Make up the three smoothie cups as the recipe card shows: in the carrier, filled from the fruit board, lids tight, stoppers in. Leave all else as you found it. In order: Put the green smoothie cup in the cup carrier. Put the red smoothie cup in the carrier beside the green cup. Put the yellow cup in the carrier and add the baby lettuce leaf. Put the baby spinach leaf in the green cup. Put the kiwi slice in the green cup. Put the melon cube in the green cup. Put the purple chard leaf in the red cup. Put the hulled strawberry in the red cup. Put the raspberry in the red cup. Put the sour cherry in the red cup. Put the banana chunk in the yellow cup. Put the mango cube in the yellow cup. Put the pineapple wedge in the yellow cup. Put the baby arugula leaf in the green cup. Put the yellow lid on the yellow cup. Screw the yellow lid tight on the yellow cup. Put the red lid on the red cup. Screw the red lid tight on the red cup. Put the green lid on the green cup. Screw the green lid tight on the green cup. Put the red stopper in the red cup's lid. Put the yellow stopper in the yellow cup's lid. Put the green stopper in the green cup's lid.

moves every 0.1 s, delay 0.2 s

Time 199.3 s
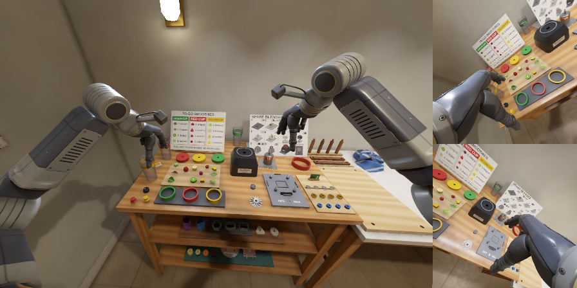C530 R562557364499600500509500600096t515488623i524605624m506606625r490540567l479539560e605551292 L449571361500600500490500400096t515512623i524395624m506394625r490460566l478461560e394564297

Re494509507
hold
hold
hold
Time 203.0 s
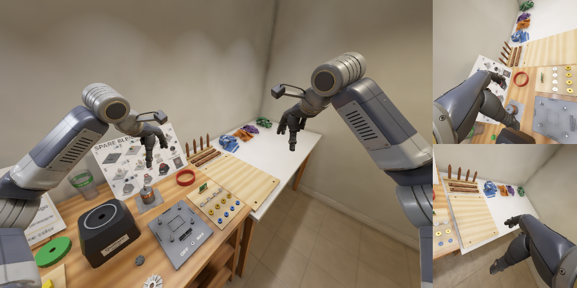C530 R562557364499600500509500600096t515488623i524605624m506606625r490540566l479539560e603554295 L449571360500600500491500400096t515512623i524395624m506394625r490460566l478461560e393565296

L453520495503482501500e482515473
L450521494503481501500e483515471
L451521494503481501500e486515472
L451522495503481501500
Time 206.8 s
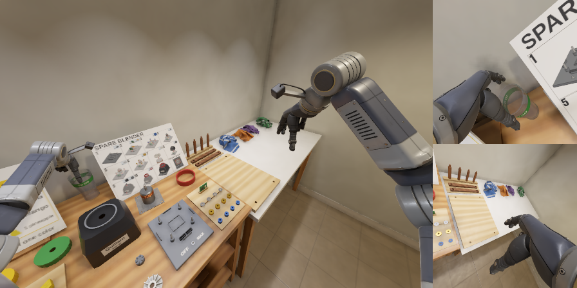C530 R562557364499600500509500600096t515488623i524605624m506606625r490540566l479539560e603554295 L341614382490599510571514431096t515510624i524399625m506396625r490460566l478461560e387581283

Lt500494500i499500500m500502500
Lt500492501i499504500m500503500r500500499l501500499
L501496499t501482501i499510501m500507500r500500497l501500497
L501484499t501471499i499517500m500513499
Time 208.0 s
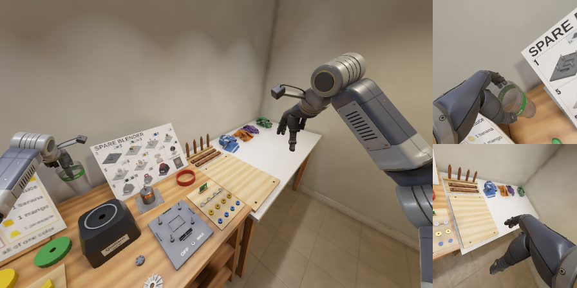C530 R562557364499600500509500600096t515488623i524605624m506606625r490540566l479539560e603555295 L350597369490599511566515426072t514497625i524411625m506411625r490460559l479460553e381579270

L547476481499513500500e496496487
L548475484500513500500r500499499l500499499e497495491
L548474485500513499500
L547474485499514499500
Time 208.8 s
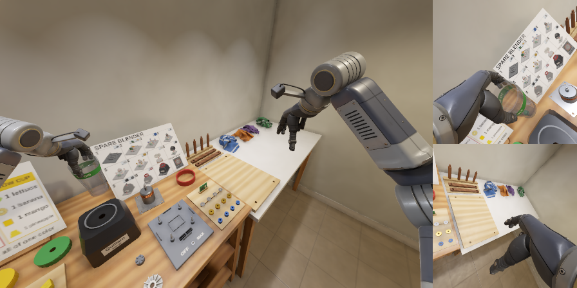C530 R562557364499600500509500600096t515488623i524605624m506606625r490540566l479539560e603554295 L388577355495599513531514406072t515498625i524411625m506411625r490458556l478458551e378574262

L551482484500516500500
L551485485500516499500e502491511
L551488485500516499500e502491511
L551491484500516499500
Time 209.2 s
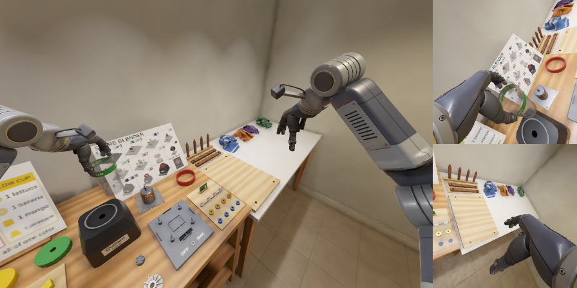C530 R562557364499600500509500600096t515488623i524605624m506606625r490540566l479539560e603555295 L413569348499599514505514401072t515498625i524411625m506411625r490458556l478458551e378571266

L552493483500516499500
L552495484500516500500
L552498484500516500500e507495521
L551501484500516499500e508495520
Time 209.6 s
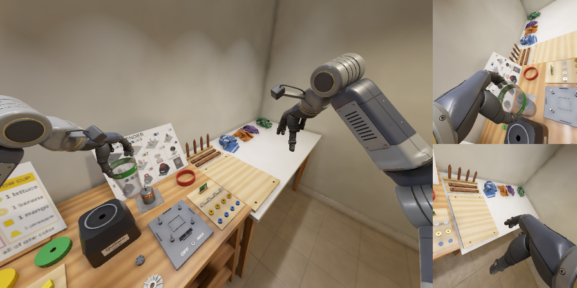C530 R562557364499600500509500600096t515488623i524605624m506606625r490540566l479539560e603555295 L433567342502599514484515402072t515498625i524411625m506411625r490458556l478458551e380569273

L551503484500516499500e510495522
L551504483500515500500
L551505483500515500500
L551504484500515499500
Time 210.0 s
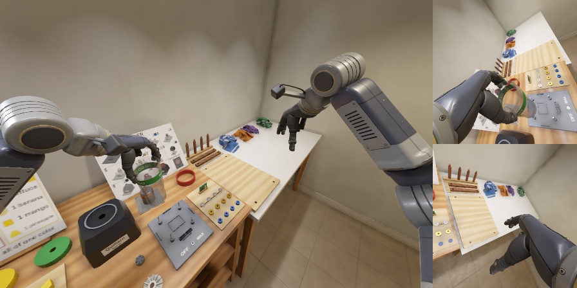C530 R562557364499600500509500600096t515488623i524605624m506606625r490540566l479539560e603555295 L456567336505599513460514409072t515498625i524411625m506411625r490458556l478458551e384567283

L550504485499515499500e519492528
L542504487500513500500
L531502489500509500500
L516501493500505499500
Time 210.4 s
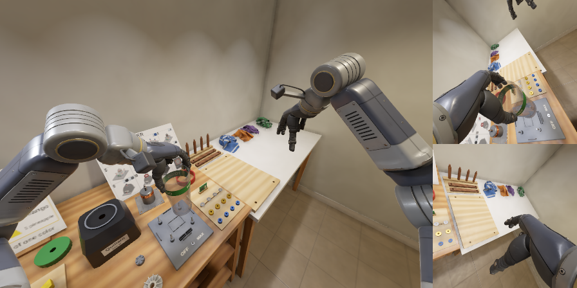C530 R561557364499600500509500600096t515488623i524605624m506606625r490540566l479539560e603555295 L478570329508599511441514420072t515498625i524411625m506411625r490458556l478458551e392564295

hold
L499499499
hold
L500499499
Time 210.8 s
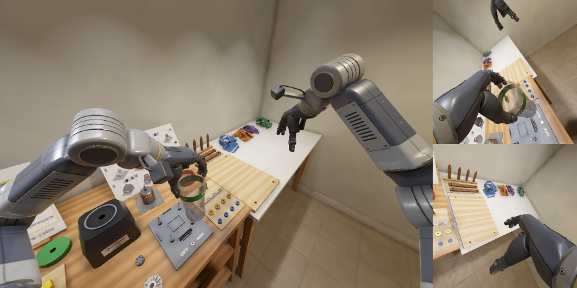C530 R562557364499600500509500600096t515488623i524605624m506606625r490540566l479539560e603555295 L484571327509599511436514425072t515498625i524411625m506411625r490458556l478458551e394564298

hold
hold
L499500498
hold
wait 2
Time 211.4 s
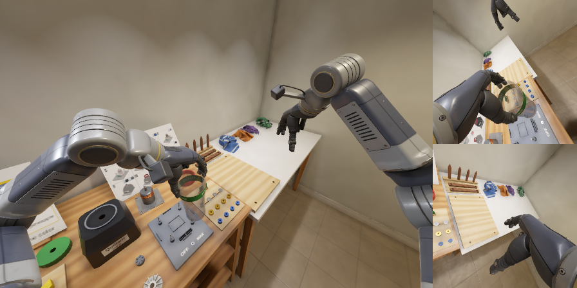C530 R562557364499600500509500600096t515488623i524605624m506606625r490540566l479539560e603555295 L484571327510599511436514424072t515498625i524411625m506411625r490458556l478458551e394564297

B499501501
B495505508
B487512522
B477520538
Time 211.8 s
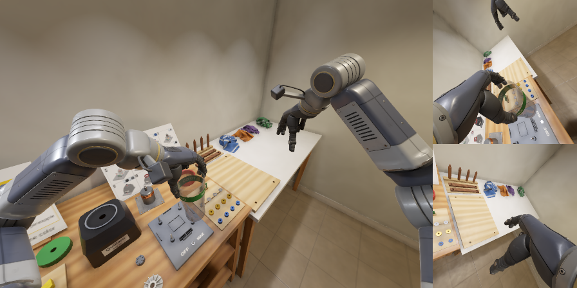C530 R561558364499600499509501600096t515488623i524605624m506606625r490540566l479539560e602555294 L483571327509599511436514424072t515498625i524411625m506411625r490458556l478458551e393564297

B469528551
B463533561
B459535567
B457536568
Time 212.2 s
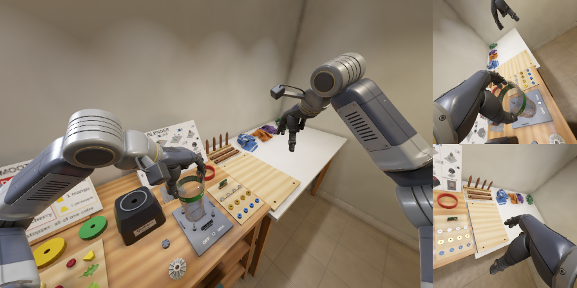C530 R561557363499600500509500600096t515488623i524605624m506606625r490540566l479539560e607555294 L483571326510599511436515424072t515498625i524411625m506411625r490458556l478458551e398564301

B459535566
B463531560
B470526550
B478520538
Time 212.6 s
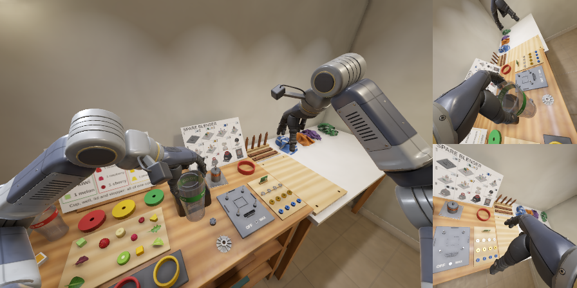C530 R562557364500600500509500600096t515488623i524605624m506606625r490540566l479539560e608555295 L484571327510599511436515425072t515498625i524411625m506411625r490458556l478458551e399564302

L505500501500500501500 B487512523
B495505510
L505499501 B499508511
B498519524
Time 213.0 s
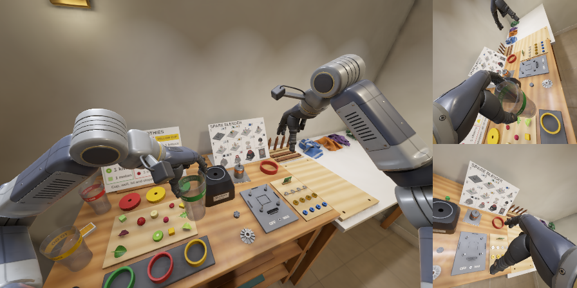C530 R562557365500600500509500600096t515488623i524605624m506606625r490540566l479539560e605555296 L485571328510599511436515425072t515498625i524411625m506411625r490458556l478458551e396564299

B494531540
B491541553
B489549562
B488553567
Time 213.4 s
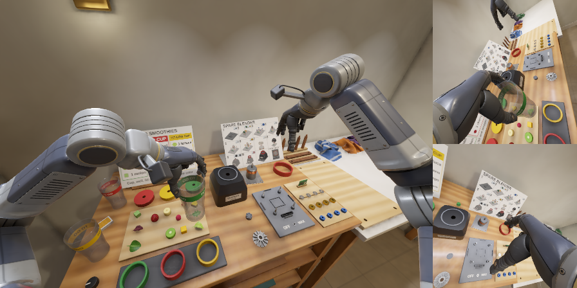C530 R560558364499600500509501600096t515488623i524605624m506606625r490540566l479539560e606555292 L482571327509599511436514424072t515498625i524411625m506411625r490458556l478458551e397564299

B488553569
B489550566
B490545560
B491538550
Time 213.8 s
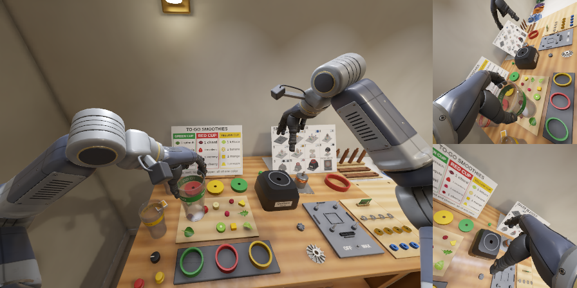C530 R562557364500600499509501600096t515488623i524605624m506606625r490540566l479539560e604555294 L484571327509599511436514424072t515498625i524411625m506411625r490458556l478458551e395563297

B494528537
B497517522
hold
hold
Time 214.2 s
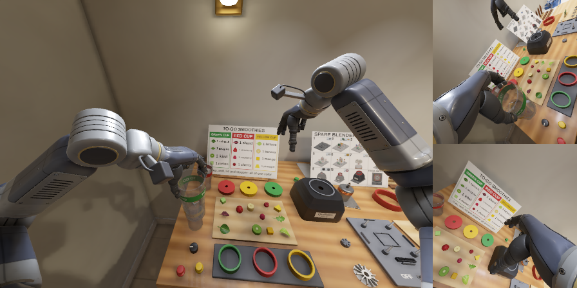C530 R562557364500600500509500600096t515488623i524605624m506606625r490540566l479539560e606555295 L485571327510599511436515425072t515498625i524411625m506411625r490458556l478458551e397563298

hold
hold
hold
hold
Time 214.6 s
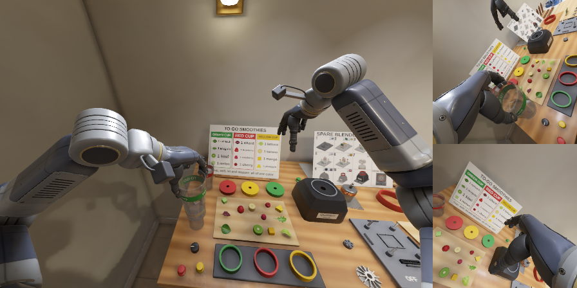C530 R561558364499600499509501600096t515488623i524605624m506606625r490540566l479539560e602555295 L483571327509599511436514425072t515498625i524411625m506411625r490458556l478458551e393563297

hold
hold
hold
R503510493500496500500t500505501i500491501m500494500 L511509494500501500500
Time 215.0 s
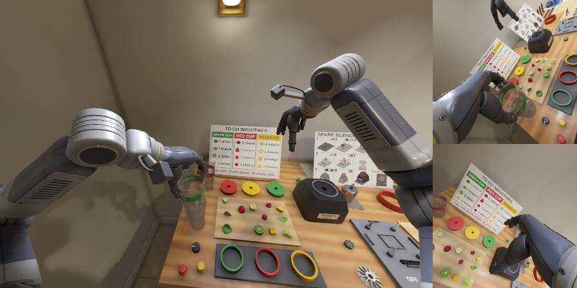C530 R562557364500600500509500600096t515488623i524605624m506606625r490540566l479539560e603555295 L484571327509599511436514425072t515498625i524411625m506411625r490458556l478458551e394564298

R503520487500491500500t500512501i500485501m500488500 L519519489500503500500
R506530482500487500500i500486500m500488500 L528527485500505500500
R508537478500485500500t500513500i500489500m500488500 L534532483500505500500
R508541476500484500500t500513500i500488500m500488500e519540477 L537535482501505500500e521507518
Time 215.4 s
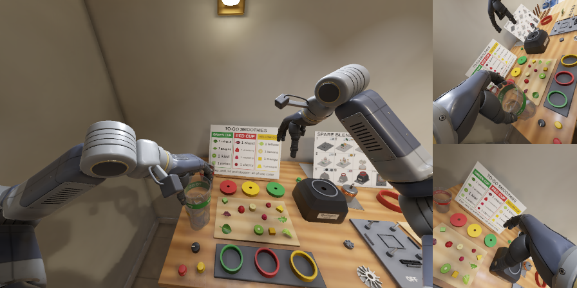C530 R563568358500600500494500600078t515499624i524590625m506595625r490540566l479539560e608563292 L493581322510599510432514428072t515498625i524411625m506411625r490458556l478458551e398566301

R508541477500483500500t500514500i500494500m500488500e516539474 L536536482501505500500e523507520
R507541476499483500500t500506500i500495500m500490500e512540474 L535535481500505500500e527510520
R506541476499483500500t500504500i500497500m500495500e508540473 L533534482500505500500e529512519
R506540477500483500500i500498500m500499500e505538471 L524530487500505500500e520514512
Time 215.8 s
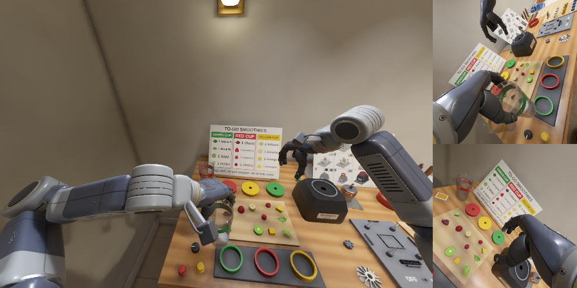C530 R567586348500600500469500595054t515512624i524582625m506581625r490540566l479539560e615581280 L509597315510599510427514433072t515498625i524411625m506411625r490458556l478458551e408569310

R507540477500484500500t500511499i499494499m500496499r500500498l500500499e502537470 L513525493500504499500e509514503
R506540477500484500500t500502500i500498500m500498500r500500499l501500500e499535470 L504514496
R506538478500484500500t501512499i499493500m500492499r500500498l500500499e496532471
R505531481499486500500t500496500i500502500m500501500r500500501l500500501e495524477
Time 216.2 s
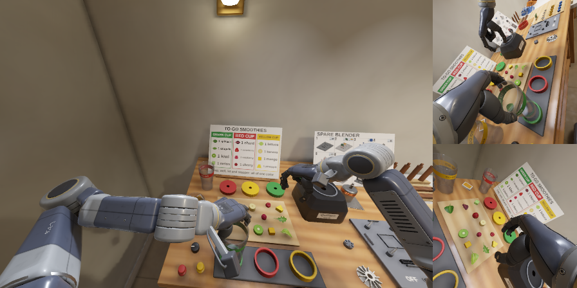C530 R569602340500600500449500586044t515518624i523577625m506578625r490540565l479539559e616598266 L515606312511599509424514437072t515498625i524411625m506411625r490458556l478458551e414574313

R503523486499490500500e496516483
R501512493500495500500i501504500
R500503497
hold
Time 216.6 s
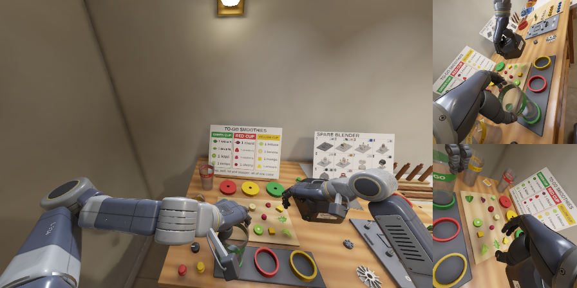C530 R571613334500600500436500577049t515515624i524578625m506579625r490540566l478539560e614606258 L514606312511599509424514437072t515498625i524411625m506411625r490458556l478458551e414574313

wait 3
L499499499
L498499499
hold
R499499498
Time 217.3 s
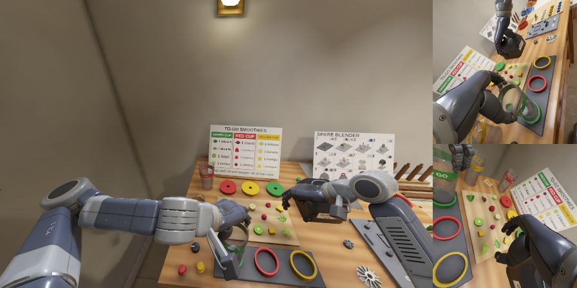C530 R571613334500600500436500577049t515514624i524579625m506579625r490540566l478539560e614606258 L514606312511599509424514437072t515498625i524411625m506411625r490458556l478458551e414574313

hold
hold
L498501499
L497504499
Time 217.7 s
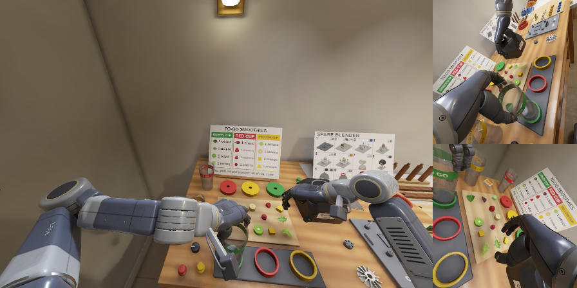C530 R571613334500600500436500577049t515514624i524579625m506579625r490540566l478539560e615606258 L514606312511599509424514437072t515498625i524411625m506411625r490458556l478458551e414574313

L498512499
L499519499
L499518499
L499512498
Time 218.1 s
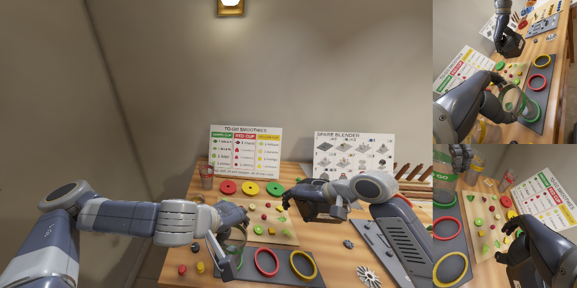C530 R571613334500600500436500577049t515514624i524579625m506579625r490540566l478539560e615606258 L514611312511599509424514437072t515498625i524411625m506411625r490458556l478458551e412578312

L499505498
hold
hold
Lt501485500i500508500m500506500
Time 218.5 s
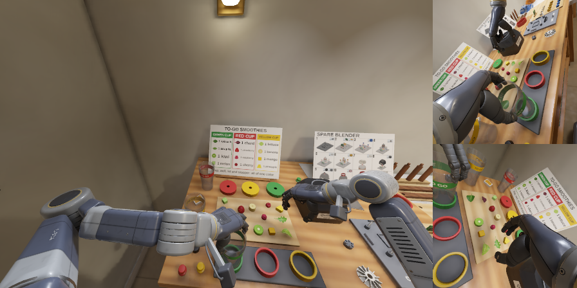C530 R571613334500600500436500577049t515514624i524579625m506579625r490540566l478539560e615606258 L513615312511599509424514437073t515498625i524410625m506410625r490458556l478458551e412581311

Lt500501500i500501500m500501500
Lt500502500i500499500m500499500
L499497500t500502500i500497500m500497500
L499487500t500502500i500496500m500496500
L499476502500500501500t500507500i500491500m500491500r500501502l500501501
L496473514499500502500t500511499i499490500m500486500r501503503l501502505e497480502
L491476528i499491500r500501506l500501503e490484496
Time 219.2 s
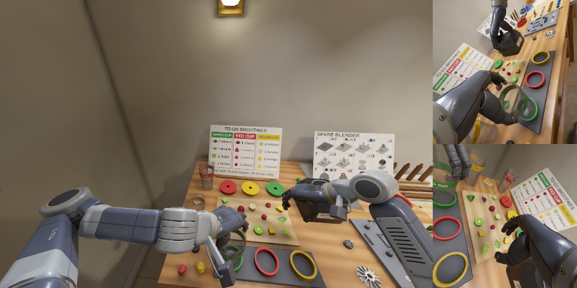C530 R571613334500600500436500577049t515514624i524579625m506579625r490540566l478539560e615606258 L513611313511599509424514437080t515502624i524406625m506407625r490458556l478458551e413577312

L488485539499500501500i500494499r500501504l501502505e485493492
L486494546498500501500i500497499r500500503l500500503e486500491
L485499548499500501500r500500502
L485501547499500502500r500500502l500500502
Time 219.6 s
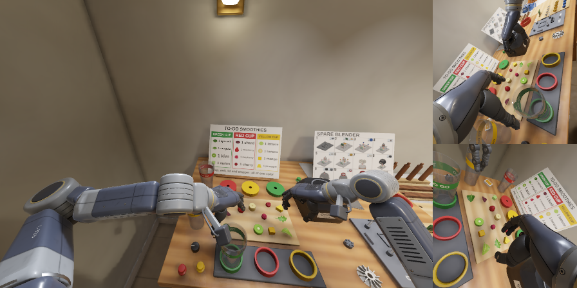C530 R571613334500600500436500577049t515514624i524579625m506579625r490540566l478539560e614606258 L510602327508599507424511436096t515512623i524396625m506394625r490460562l478460556e407573309

R500499499 L486500547499500502500r500500502
L486499547499500501500r500500502e503500502
L486499547499500501500r500500502l501500501e505498504
L486499548500500502500e509497507
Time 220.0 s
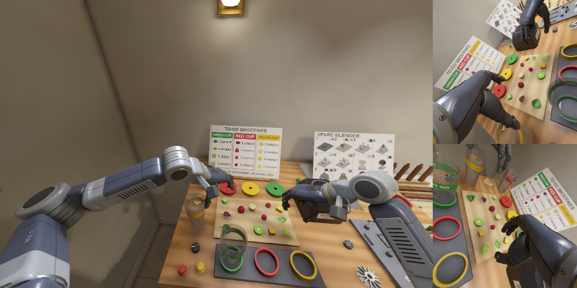C530 R571613334500600500436500577049t515514624i524579625m506579625r490540566l478539560e615607258 L503603348506600504423507436096t515512623i524396625m506394625r490460564l478460558e407574309

L486500547500500502500e513498509
L485500547499500501500l500501501e516499510
L485499547499500501500e518496511
L486499547500499502500
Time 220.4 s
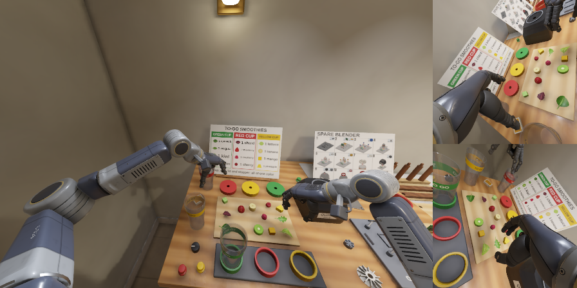C530 R571613334500600500436500577049t515514624i524579625m506579625r490540566l478539560e615606258 L497602370503600503423504436096t515512623i524396625m506394625r490460566l479460559e412573312

L486499547500499502500
L487501545499500502500
L489506533
L493509520
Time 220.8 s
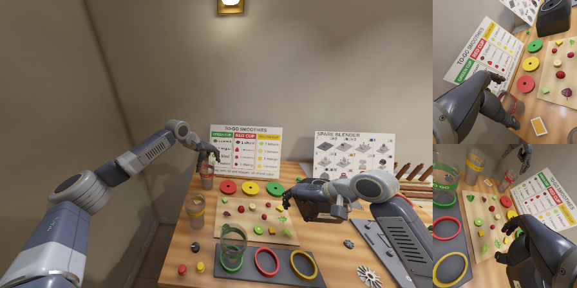C530 R571613334500600500436500577049t515514624i524579625m506579625r490540566l478539560e615606258 L491602391501600500423501436096t515512623i524396625m506394625r490460566l478461560e424570318

L496507508
L498502501
hold
hold
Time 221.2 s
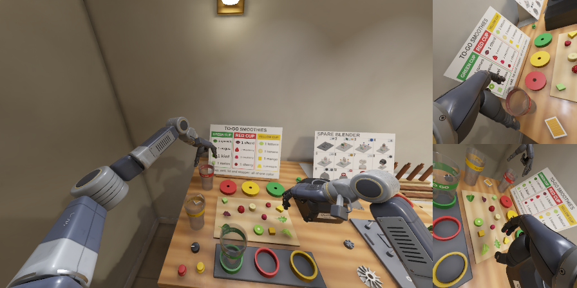C530 R571613334500600500436500577049t515514624i524579625m506579625r490540566l478539560e615606258 L489605399500600500423500436096t515512623i524396625m506394625r490460566l478461560e428571319

hold
hold
L500513499
L500525499t500492501i500504501m500504500e501509500
L500526499t500484501i500512501m500512500e501509500
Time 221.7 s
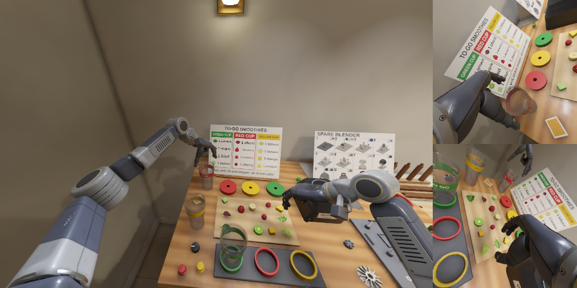C530 R571613334500600500436500577049t515514624i524579625m506579625r490540566l478539560e615606258 L489606399500600501423501436096t515512623i524396625m506394625r490460566l478461560e427572319

L499518499500500500500t500485501m500512500e503508501
L500510498t500488500m500512500
Lt500498500i500497499m500502500
Lt500489501i500501501m500503500r500499499l501500499
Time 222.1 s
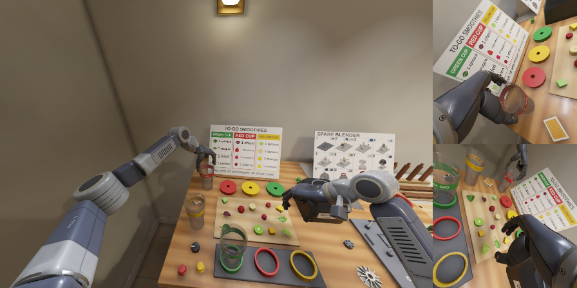C530 R571613334500600500436500577049t515514624i524579625m506579625r490540566l478539560e615606258 L489616399500600500423500436076t515497624i524406626m506407625r490460566l478461560e427575319

L499498499t501478500i499508502m500508500r500500497l501500497
L501488498t501470498i499513502m500514499
L506477496i499513501r500500497l501500497
L521475487t501472497i499514501m500515499r500500497l501500497
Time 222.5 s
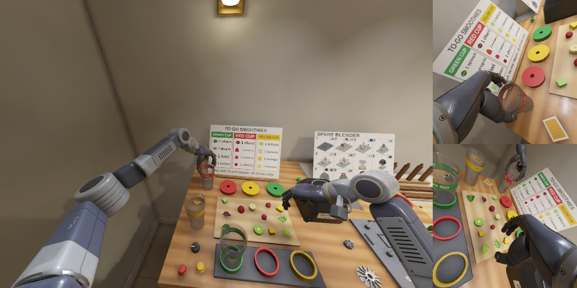C530 R571613334500600500436500577049t515514624i524579625m506579625r490540566l478539560e615606258 L489615399500600500423500436073t515494625i524405626m506407625r490460563l479461557e427575319

L536479478
L542483472r500500497l500500498
L541486468r500499497l500500498e508491503
L536490464e504490502
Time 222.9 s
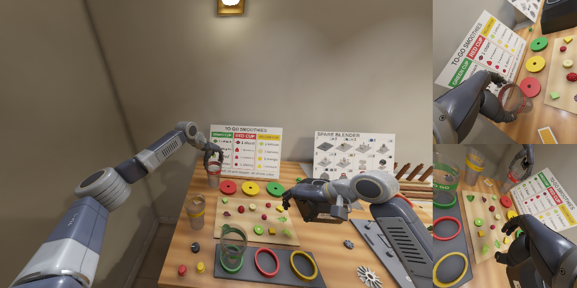C530 R571613334500600500436500577049t515514624i524579625m506579625r490540566l478539560e615606258 L503606391500600500423500436073t515494625i524406626m506407625r490460560l479461555e430571320

L531492459r500499498l500499498
L527494455
L524495454
L522497453r499499499l500499499e500495500
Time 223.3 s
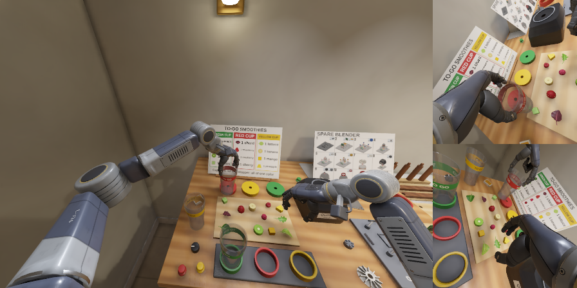C530 R571613334500600500436500577049t515514624i524579625m506579625r490540566l478539560e615606258 L517602374500600500423500436073t515494625i524406626m506407625r490459558l479460552e430568320

L521497451e504494501
L519498451e505494502
L518499450r500499499l500499499e507494502
L518499450e513494503
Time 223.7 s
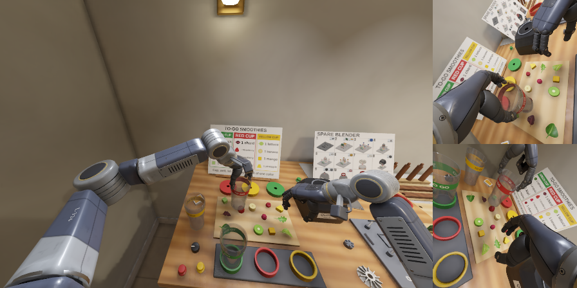C530 R571613334500600500436500577049t515514624i524579625m506579625r490540566l478539560e615606258 L528602350500600501423500436073t515494625i524406626m506407625r490458557l478459551e431565320

L518499450e515493503
L517499450
L517499451
L518498451
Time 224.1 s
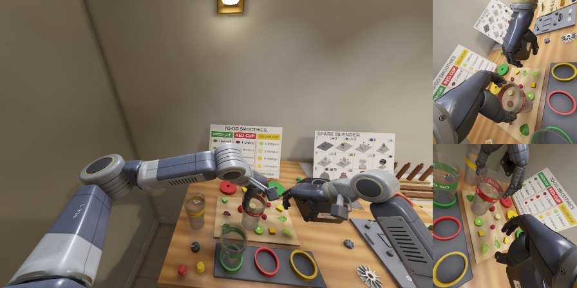C530 R571612334500600500436500577049t515514624i524579625m506579625r490540566l478539560e615605259 L535600331500600501423500436073t515494625i524406626m506407625r490458556l478458551e437561322

L516500453
L511506465e523496501
L506511480
L502508491
